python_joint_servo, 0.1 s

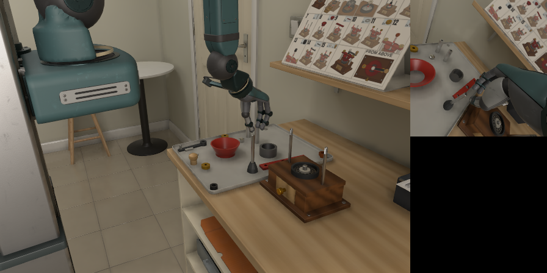R joints -6 50 129 -40 0, 507 62 157, 6 1 -100, 99 10 6, 15, tips 15 33 124, 24 62 125, 7 63 125. Torso joints 820. Base. Camera -37 -667 525, 42 81 -40, 88 -48 -4
arm.servo_j([-0.103, 0.875, 2.257, -0.697, 0.001])
arm.gripper.move(0.015)
arm.move_thumb(0.015, 0.033, 0.124)
arm.move_index(0.024, 0.062, 0.125)
arm.move_middle(0.007, 0.063, 0.125)
torso.move(0.820)
base.move(0.000, 0.000, 0.000)

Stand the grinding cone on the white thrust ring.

arm.servo_j([-0.130, 0.945, 2.222, -0.732, 0.002])
arm.gripper.move(0.018)
arm.move_thumb(0.015, 0.030, 0.124)
arm.move_index(0.024, 0.064, 0.126)
arm.move_middle(0.007, 0.064, 0.126)
